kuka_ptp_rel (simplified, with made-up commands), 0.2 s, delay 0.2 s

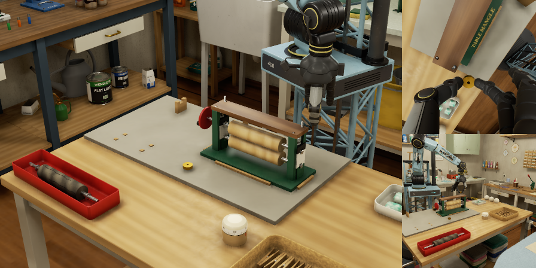R joints 8 35 76 120 -41 58 -132, 390 407 199, 0 0 -100, -74 -67 0, 22, tips 0 -25 175, 30 94 176, 0 21 177, -30 99 175. Torso joints 491. Base. Camera 1443 1498 936, -47 -75 -47, -84 54 -2

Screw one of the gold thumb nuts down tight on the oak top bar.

PTP_REL {A1 1.39, A2 1.62, A3 2.33, A4 -1.97, A5 -0.78, A6 3.14, A7 -8.24}
GRIP(7.4)
